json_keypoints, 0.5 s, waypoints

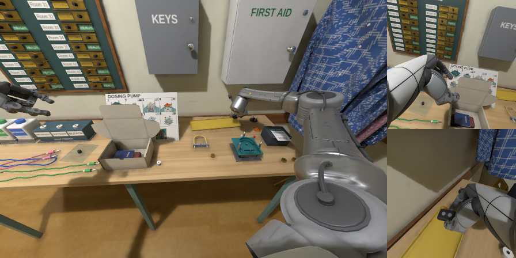R 705 -681 878, 59 -5 -81, -12 -99 -3, 18, tips 14 25 134, 17 70 135, 7 48 68, -11 46 61. L 681 198 1170, 14 -73 -67, -98 1 -22, 26, tips 14 -21 134, 16 -81 135, 7 -47 80, -11 -43 71. Base. Head -28 37. Camera 133 -42 1358, 71 -38 -60, -47 -88 0
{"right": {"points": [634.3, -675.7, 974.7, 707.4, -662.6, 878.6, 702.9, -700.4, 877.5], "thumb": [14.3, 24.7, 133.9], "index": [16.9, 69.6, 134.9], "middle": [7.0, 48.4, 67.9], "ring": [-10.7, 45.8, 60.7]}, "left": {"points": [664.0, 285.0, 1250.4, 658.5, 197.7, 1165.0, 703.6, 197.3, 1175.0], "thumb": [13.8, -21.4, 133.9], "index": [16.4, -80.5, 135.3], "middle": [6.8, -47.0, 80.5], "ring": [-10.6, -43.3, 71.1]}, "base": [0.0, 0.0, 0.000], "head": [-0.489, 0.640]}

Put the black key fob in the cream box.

{"right": {"points": [610.6, -622.9, 1027.0, 686.6, -593.7, 938.1, 691.6, -616.3, 938.0], "thumb": [14.9, 38.9, 131.2], "index": [18.4, 56.6, 131.4], "middle": [7.0, 47.7, 68.3], "ring": [-10.7, 46.2, 60.2]}, "left": {"points": [664.4, 286.2, 1249.5, 658.1, 198.1, 1165.0, 703.2, 197.3, 1175.3], "thumb": [13.3, -21.4, 134.6], "index": [16.3, -80.7, 135.3], "middle": [6.9, -46.4, 80.8], "ring": [-11.2, -43.3, 71.3]}, "base": [0.2, 0.0, 0.001]}
